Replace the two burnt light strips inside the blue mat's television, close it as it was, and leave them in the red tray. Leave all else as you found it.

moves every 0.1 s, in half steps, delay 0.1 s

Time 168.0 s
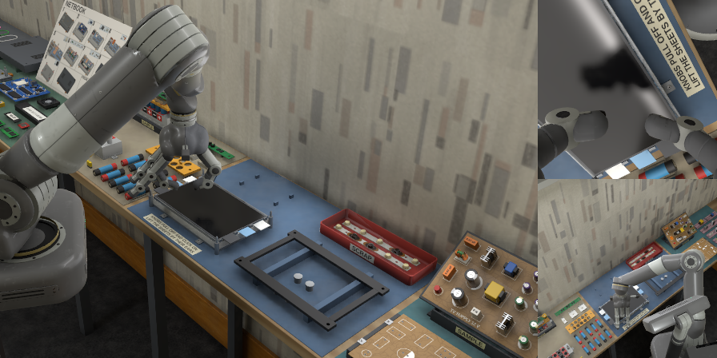C530 R457703592500600500400500498032t500471658i530622660m500526660r470624658e459584507

R574500434500574500500e486490450
R574500434500574500500e488494454
R576500432498572500500
R574500434498572500500
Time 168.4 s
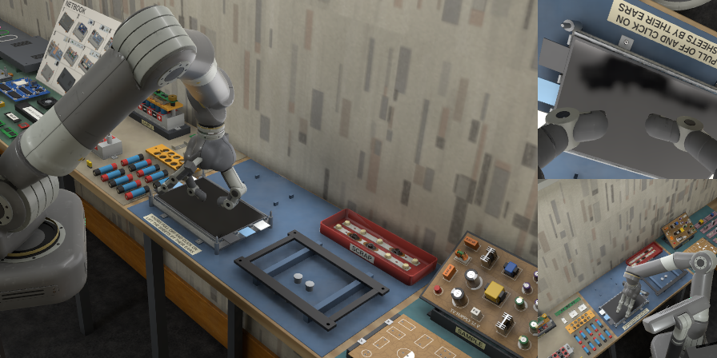C530 R476703575500600500420500559032t500471658i530622660m500526660r470624658e455581493

R574500434500574500500
R574500432500574500500
R574500432498574498500e494498476
R574500434498572498500e498502480
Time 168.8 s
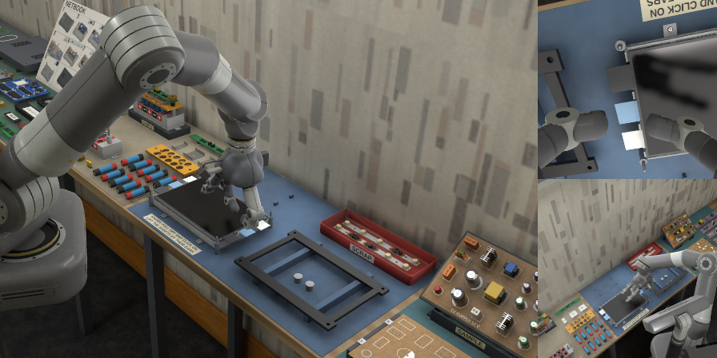C530 R492703560500600500465500594032t500471658i530622660m500526660r470624658e453580487

R574500434500572500500e498504484
R574500434500574500500e500506486
R574500434498574498500e504508488
R574500434498572498500e508508490
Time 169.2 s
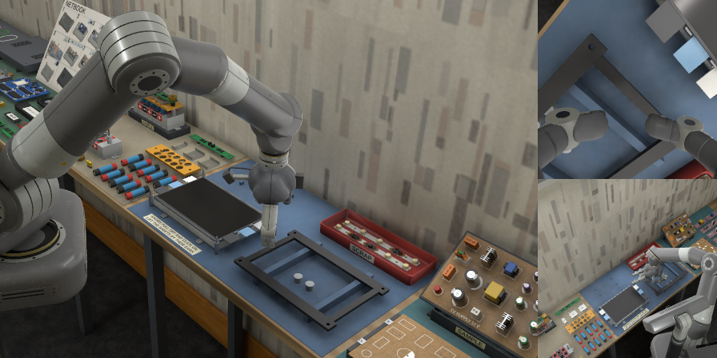C530 R507703547499600500515500599032t500471658i530622660m500526660r470624658e452581484

R572500434500570500500
R564504442500562500500
R550510456500550498500
R532512472500534498500
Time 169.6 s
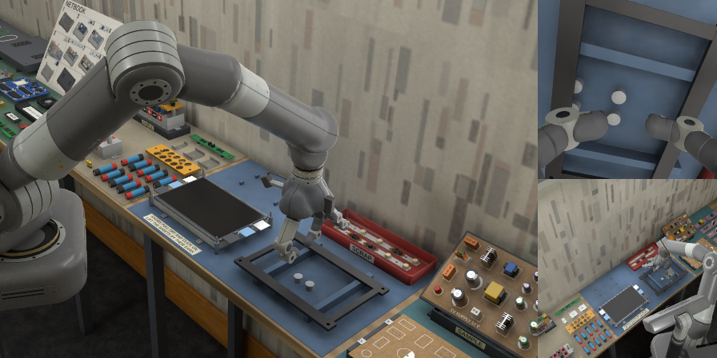C530 R522703533499600500564500577032t500471658i530622660m500526660r470624658e455584481

R514514488
R502514498
hold
hold
